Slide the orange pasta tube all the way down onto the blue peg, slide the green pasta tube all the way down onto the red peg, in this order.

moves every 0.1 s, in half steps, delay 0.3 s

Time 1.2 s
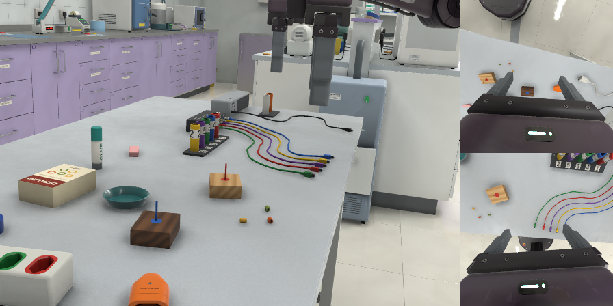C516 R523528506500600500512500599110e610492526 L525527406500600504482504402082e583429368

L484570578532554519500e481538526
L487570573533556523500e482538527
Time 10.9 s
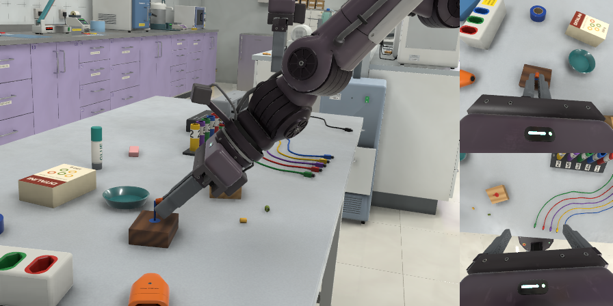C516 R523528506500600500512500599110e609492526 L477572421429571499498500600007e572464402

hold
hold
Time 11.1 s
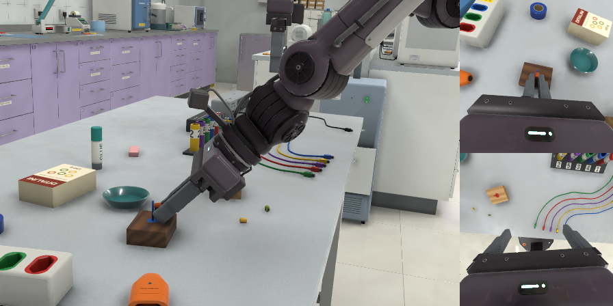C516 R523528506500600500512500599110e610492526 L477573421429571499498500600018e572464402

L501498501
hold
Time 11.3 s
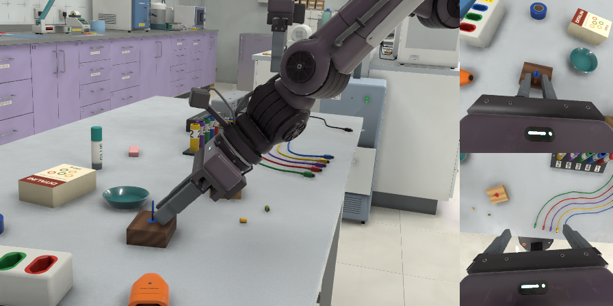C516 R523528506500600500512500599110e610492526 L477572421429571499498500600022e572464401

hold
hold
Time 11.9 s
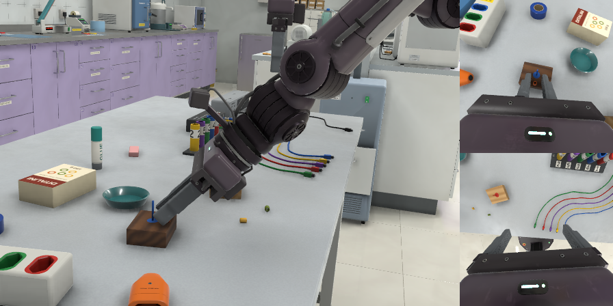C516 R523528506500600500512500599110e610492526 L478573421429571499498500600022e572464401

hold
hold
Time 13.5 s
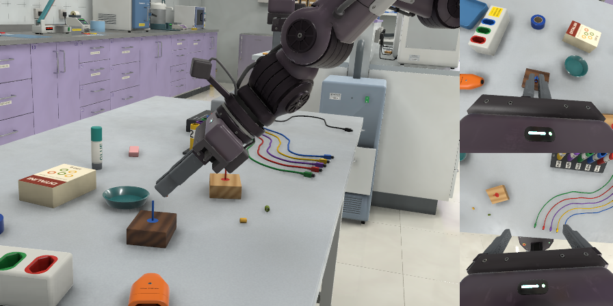C516 R523528506500600500512500599110e610492526 L476562420429571499498500600007e571456394

L499504501
L501506501
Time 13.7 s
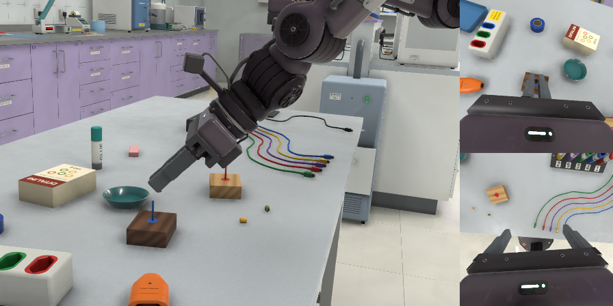C516 R523528506500600500512500599110e610492526 L474561421429571499498500600007e570456396

L503504500
L503502503
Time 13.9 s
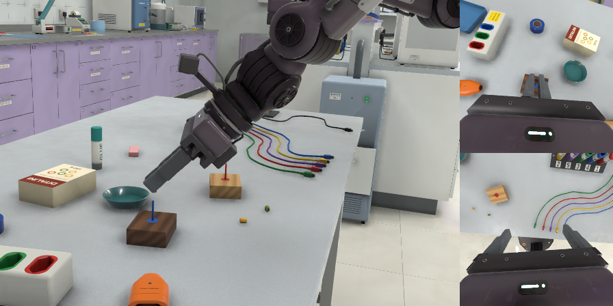C516 R523528506500600500512500599110e610492526 L473562421430571499498500600007e570457397

L501500501499500501500
hold
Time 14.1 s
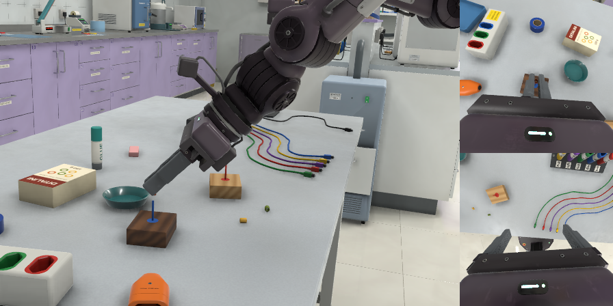C516 R523528506500600500512500599110e610492526 L473563421430571499498500600007e570458398

L504496501
hold
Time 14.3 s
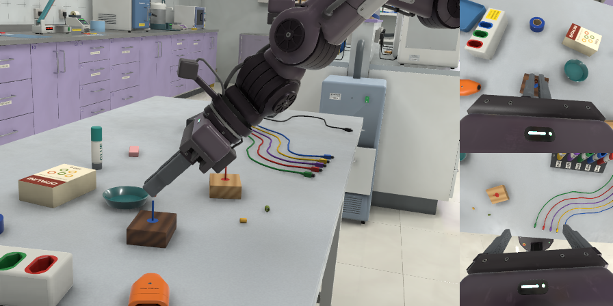C516 R523528506500600500512500599110e610492526 L473563421429571499498500600007e570458398

hold
L503500500
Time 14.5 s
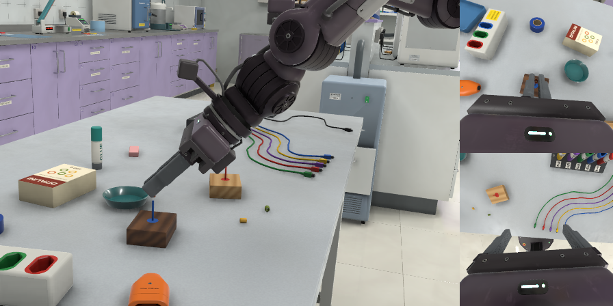C516 R523528506500600500512500599110e610492526 L473563421429571498498500600007e570458398

L503504500
L503506503
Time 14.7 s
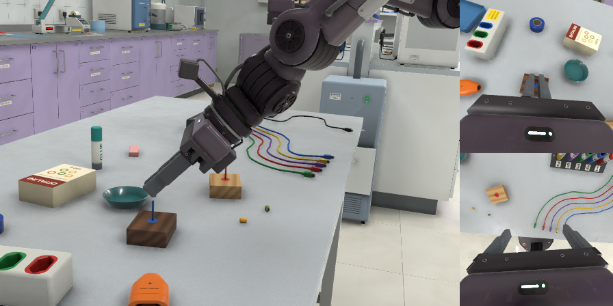C516 R523528506500600500512500599110e610492526 L473563421429571498498500600007e570458398

L503504503
L504502501
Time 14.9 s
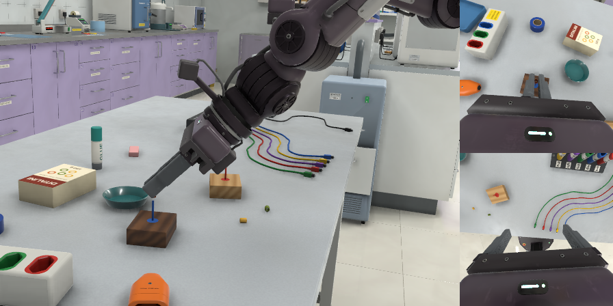C516 R523528506500600500512500599110e610492526 L473564421429571498498500600007e570459398

L504502501
L504502501
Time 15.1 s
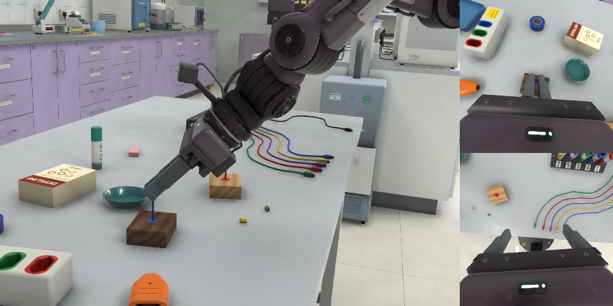C516 R523528506500600500512500599110e610492526 L473565421429571498498500600007e570459399

L501502501
L501500501
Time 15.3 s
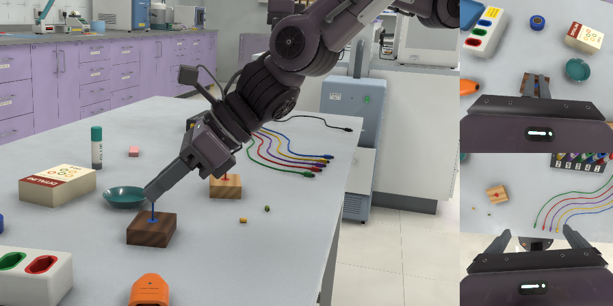C516 R523528506500600500512500599110e610492526 L473566421429571498498500600007e570460400

hold
hold
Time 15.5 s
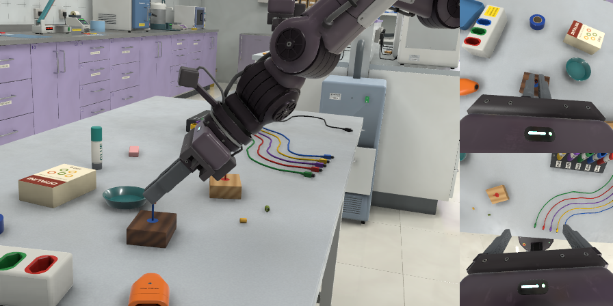C516 R523528506500600500512500599110e610492526 L473566421429571498498500600007e570460400

L504504501
L504514501
L504520501
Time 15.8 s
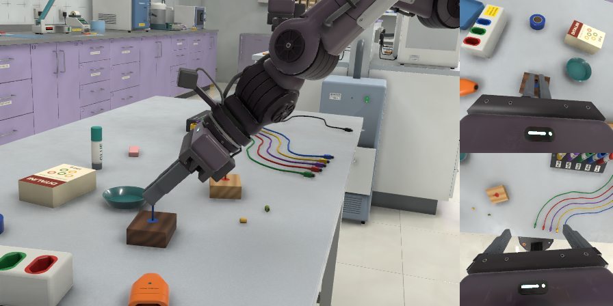C516 R523528506500600500512500599110e610492526 L473566421429571498498500600007e570461400

L501518501
L504516501
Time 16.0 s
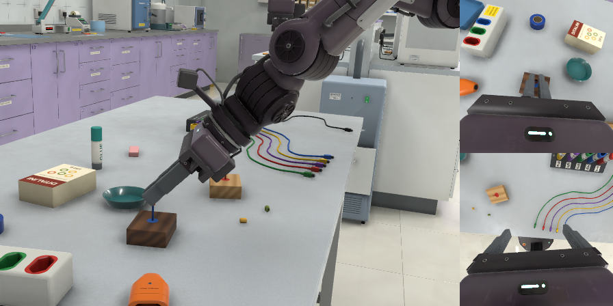C516 R523528506500600500512500599110e610492526 L473568421429571498498500600007e571462402

L504508501500500500515
L504502501
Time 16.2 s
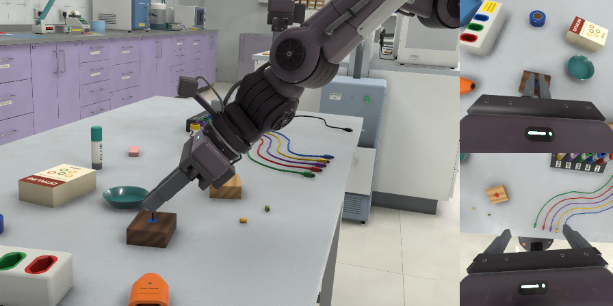C516 R523528506500600500512500599110e610492526 L473570421429571498498500600007e571465404

hold
hold
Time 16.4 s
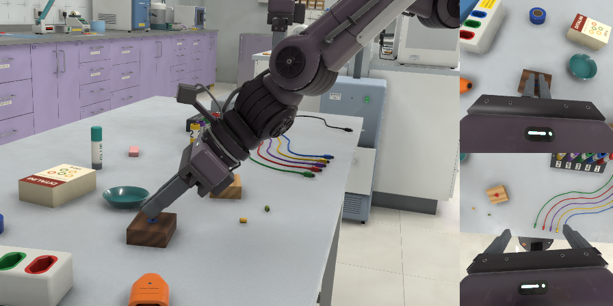C516 R523528506500600500512500599110e610492526 L473572421429571498498500600007e572466406

hold
hold
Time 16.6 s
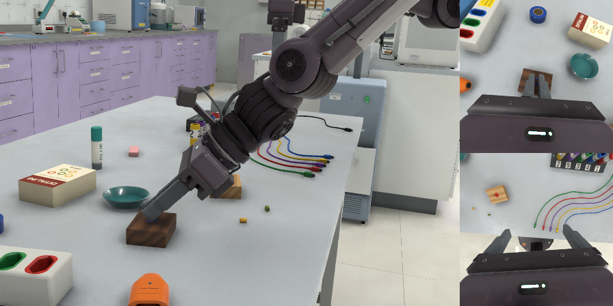C516 R523528506500600500512500599110e610492526 L473572421429571499498500600008e572466406

hold
hold
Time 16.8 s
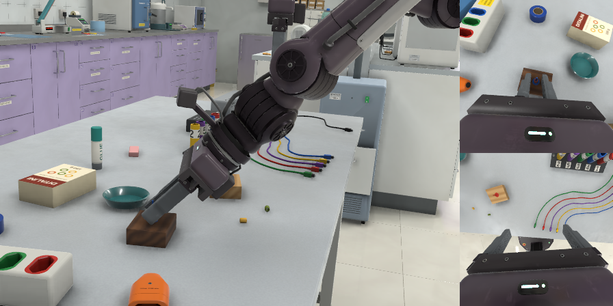C516 R523528506500600500512500599110e610492526 L473573421429571499498500600022e572467406

hold
L504484501
L504468501
L507444504
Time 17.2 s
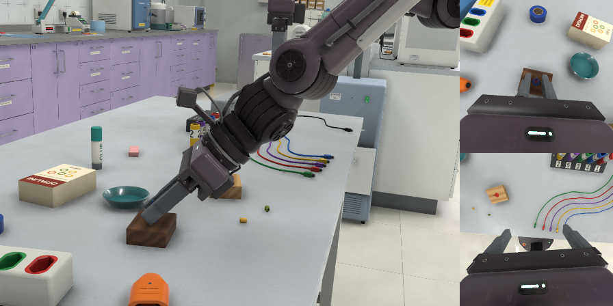C516 R523528506500600500512500599110e610492526 L473573421429571499498500600022e572466406

L517428511504498498500e487438449
L539430526525490491500
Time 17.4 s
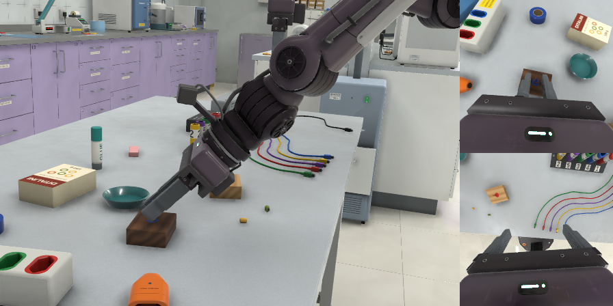C516 R523528506500600500512500599110e610492526 L473569421429571499498500600022e571463403

L562444542549480480500
L572464552563472471500
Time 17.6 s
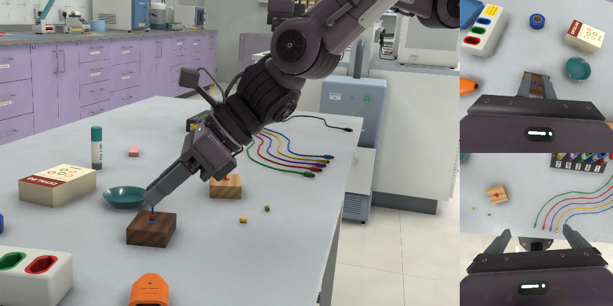C516 R523528506500600500512500599110e610493526 L474562422430571499497499600022e570456396

L574482553567468464500
L575494552568466457500
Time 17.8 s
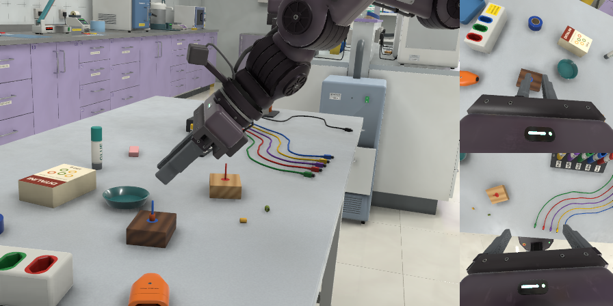C516 R523528506500600500512500599110e610493526 L481556426434575507489481598022e572451387

L572498552565464451500
L571506550561462447500e511514494
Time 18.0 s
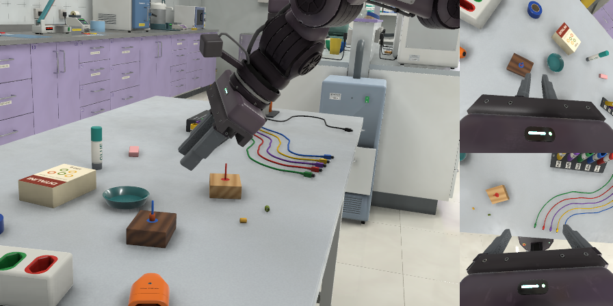C516 R523528506500600501512500599110e610493526 L489554431443580519474460588022e576450381

L569510549558462442500
L565514545552462436500
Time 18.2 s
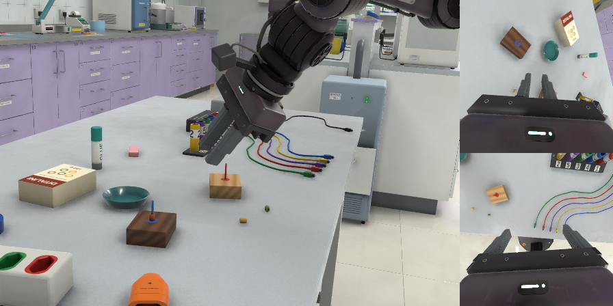C516 R523528506500600501512499599110e610493526 L496553437454583533454446571022e579451378

L561518541546464434500
L553526537539466432500
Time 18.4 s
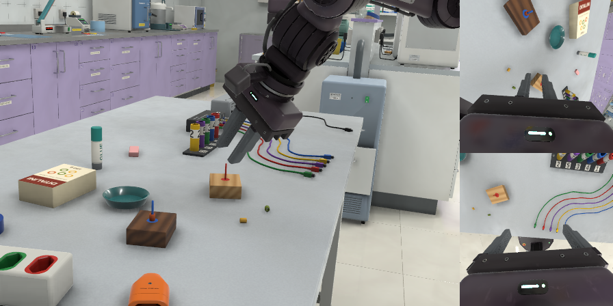C516 R523528506500600500512500599110e610492526 L504554442466583545433445550022e580453378

L546534533532470434500
L535542524524476443500
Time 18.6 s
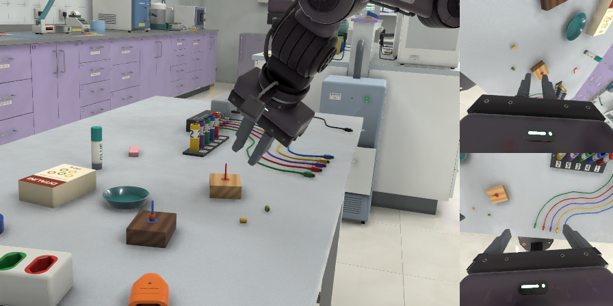C516 R523528506500600500512500599110e610492526 L510557447480580556415457530022e580456379

L523546516516482454500
L514540511509490473500
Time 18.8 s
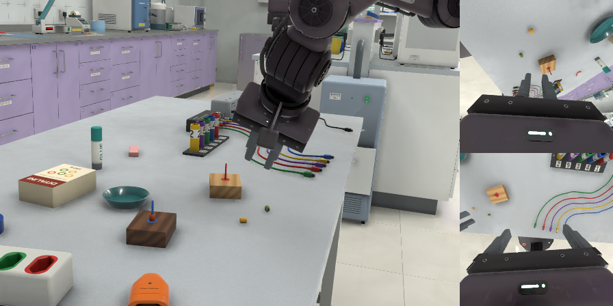C516 R523528506500600500512500599110e610492526 L515561450493576565404478515022e579461385

L507530504
L506518500499500499500
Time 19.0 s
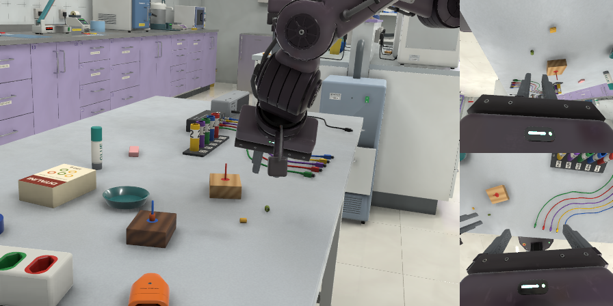C516 R523528506500600500512500599110e610492526 L517566452502572569400496507022e576465393

L506508500
L503500500500500500500
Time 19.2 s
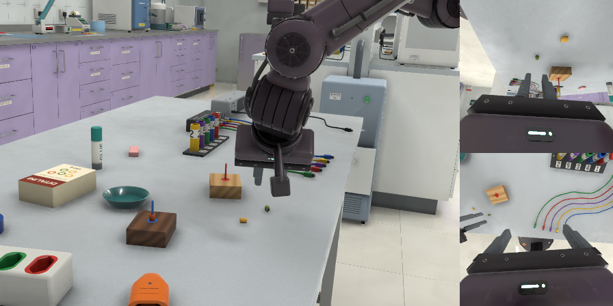C516 R523528506500600500512500599110e610492526 L518570452504571571400500505022e576468399

hold
L503498503
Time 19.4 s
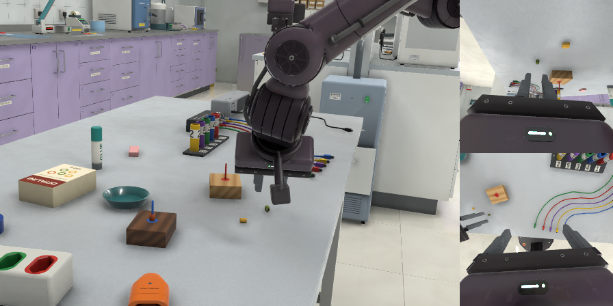C516 R523528506500600500512500599110e610492526 L518571452504571570400500506022e575468400

hold
hold
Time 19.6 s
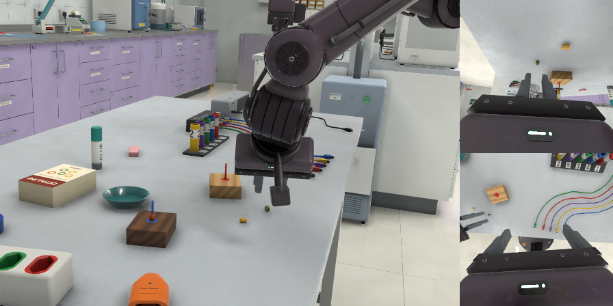C516 R523528506500600500512500599110e610492526 L518571452504571571400500505022e575469401

hold
hold
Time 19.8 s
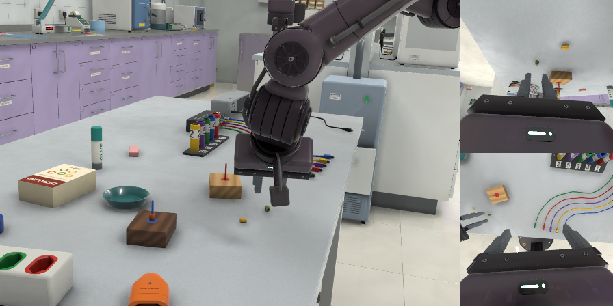C516 R523528506500600500512500599110e610492526 L518571452504571571400500506022e575469401

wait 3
L507504501
L507510501
L504518501
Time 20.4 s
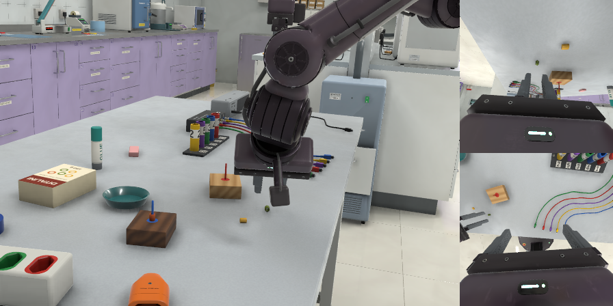C516 R523528506500600500512500599110e610492526 L518571452504571570400500506022e575469401

L503522503
L504522504
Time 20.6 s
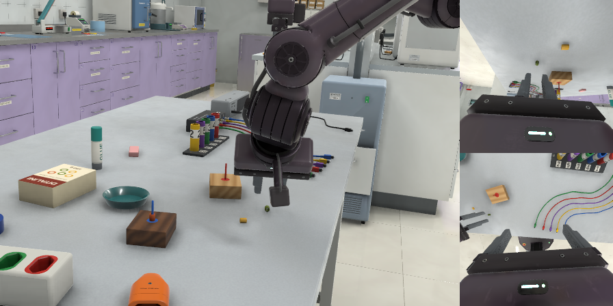C516 R523528506500600500512500599110e610492526 L518573452504571570400500506022e575470402

L504516501
L506508500
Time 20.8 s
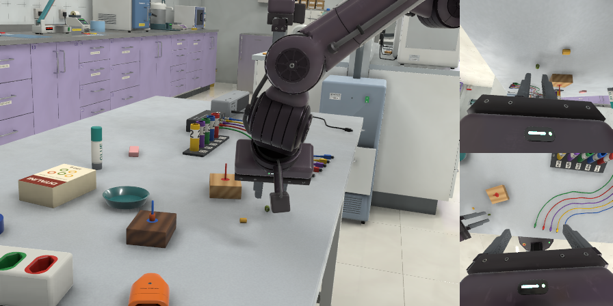C516 R523528506500600500512500599110e610492526 L518575452504571571400500506022e575472407

hold
hold
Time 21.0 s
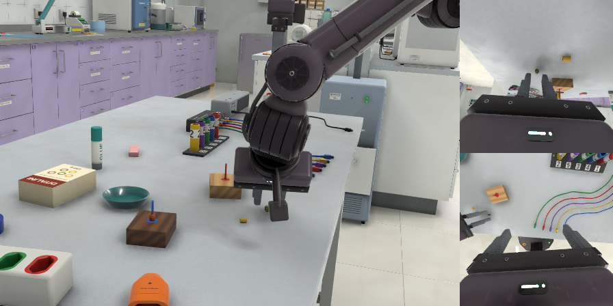C516 R523528506500600500512500599110e610492526 L518578452504571571400500506022e575473412

L504498501500500500484
hold
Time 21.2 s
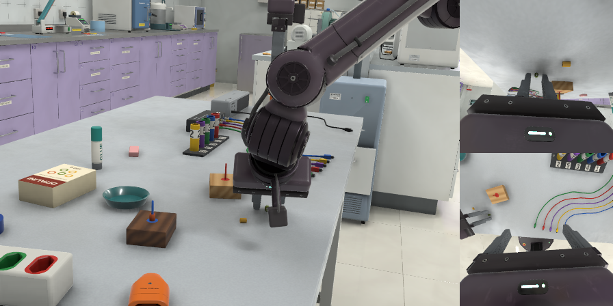C516 R523528506500600500512500599110e610492526 L518579452504571571400500506022e576474413

hold
hold
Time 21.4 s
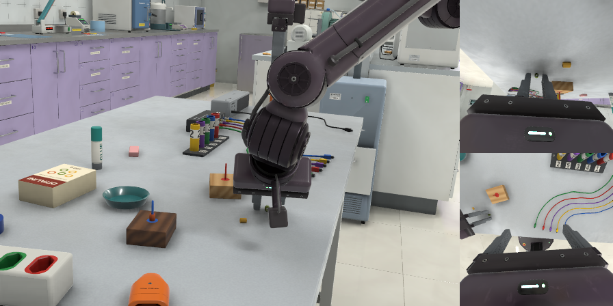C516 R523528506500600500512500599110e610492526 L518579452504571571400500506022e576474414

L507498501
hold
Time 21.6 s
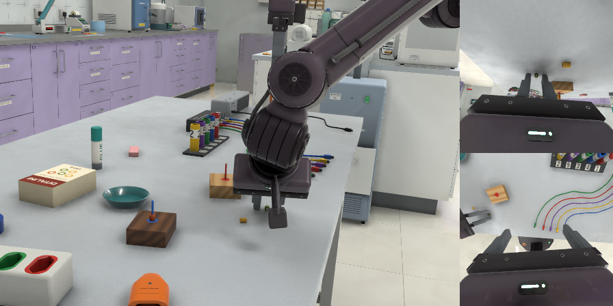C516 R523528506500600500512500599110e610492526 L518579452504570571400500506019e576475415

hold
hold
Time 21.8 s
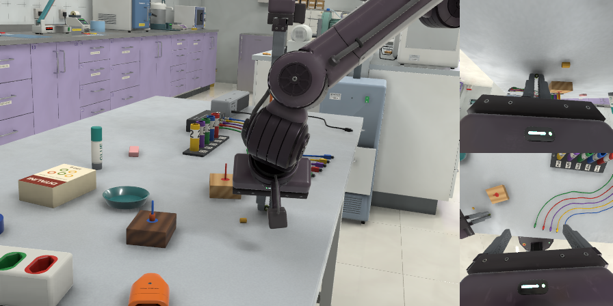C516 R523528506500600500512500599110e610492526 L518579452504570571400500506007e576474415

L506486503e495488470
L507472504499500501500e494478445
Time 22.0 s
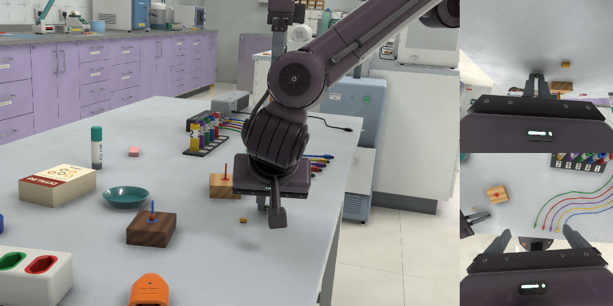C516 R523528506500600500512500599110e610492526 L518579452504570571400500506007e576474415

L502446507499504510500e502472428
L499428513498512523500e510470416
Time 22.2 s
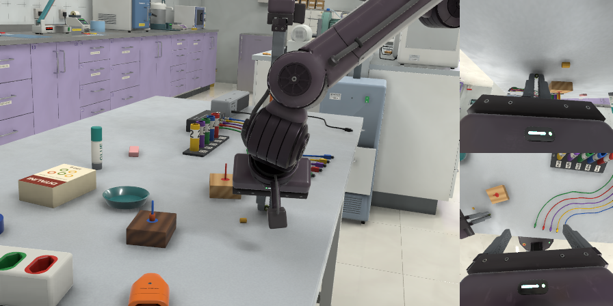C516 R523528506500600500512500599110e610492526 L518578452504571571400500506007e575473411

L492426517493524543500
L489436526489536561500
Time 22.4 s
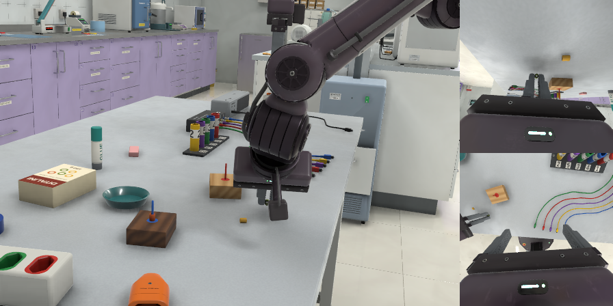C516 R523528506500600500512500599110e610493526 L518573453503571570400497507007e576470402

L487452532485544571500
L485466530481544573500
